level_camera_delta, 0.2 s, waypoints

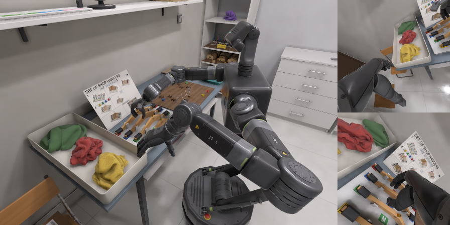R -179 650 906, 5 99 13, -91 -1 43, 34, tips 15 22 124, 24 71 126, 6 72 126, -10 40 66, -22 40 59. L -43 512 483, 0 100 0, 99 0 -17, 96, tips 15 12 123, 21 -106 124, 4 -106 125, -13 -107 122, -28 -104 102. Base. Camera 806, 0 57 82, 100 0 0

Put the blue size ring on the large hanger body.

R516500554498494500500t500500500m500500500r500500500l500500500 L500500500500500500500 B500500500
